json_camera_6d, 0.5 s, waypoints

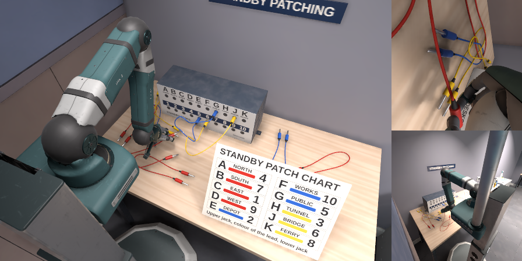R -107 26 1170, 72 25 65, -49 -48 72, 4, tips 18 33 107, 18 58 108, 7 45 62. Base. Camera 963, -5 -65 -76
{"arm": {"position": [-0.107, 0.026, 1.170], "rotation": [-0.496, 0.839, 0.224, -0.492, -0.484, 0.724], "gripper": 0.004, "thumb": [0.018, 0.033, 0.107], "index": [0.018, 0.058, 0.108], "middle": [0.007, 0.045, 0.062]}, "base": [0.000, 0.000, 0.000]}

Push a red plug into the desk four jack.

{"arm": {"position": [-0.068, -0.030, 1.160], "rotation": [-0.060, 0.981, -0.185, -0.641, 0.105, 0.760], "gripper": 0.000, "thumb": [0.021, 0.056, 0.092], "index": [0.024, 0.037, 0.093], "middle": [0.007, 0.045, 0.063]}, "base": [0.000, 0.000, 0.000]}
